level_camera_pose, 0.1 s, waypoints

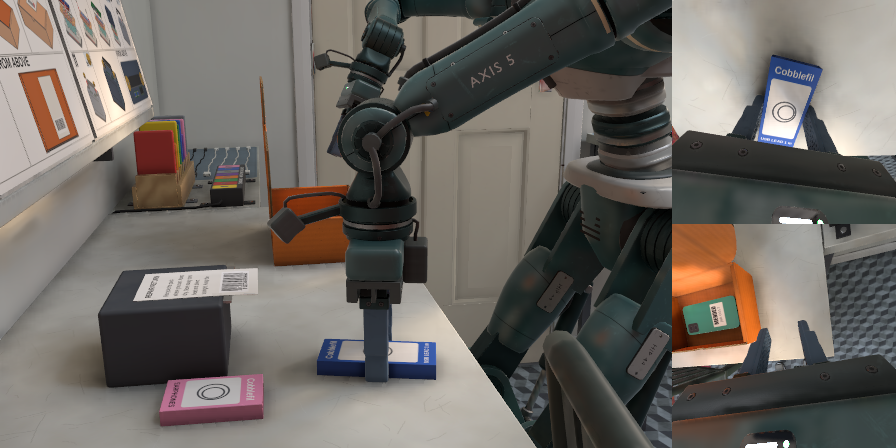R -4 187 1215, -41 89 -19, -17 12 98, 36. L 34 290 601, 0 100 0, 13 0 99, 49. Base. Camera 302, -1 26 97, 100 3 0
R499547554459589481483512598036 L508572400500600500513500599049 B500500500

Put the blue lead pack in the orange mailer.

R499547554458589482483511598036 L508563400500600500512500599045
